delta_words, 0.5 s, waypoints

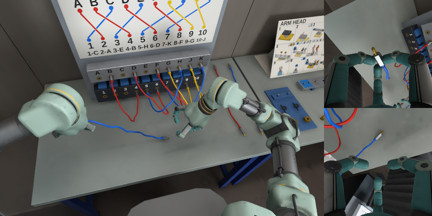R 90 683 377, -45 89 -4, 51 22 -83, 42, tips 0 -29 132, 25 15 133, -25 14 133. L -251 560 321, -23 90 36, -21 -41 89, 14, tips 0 17 132, 12 -8 131, -12 -7 132. Base. Camera 1698, 3 82 57, 100 -3 0

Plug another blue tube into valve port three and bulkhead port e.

R left 50 down 10 near 7 tipaway 0 open 1t500501501i500500500m501500500 L right 31 up 70 away 3 tipaway 6 tipleft 1 close 14t500495497i497504498m503504497
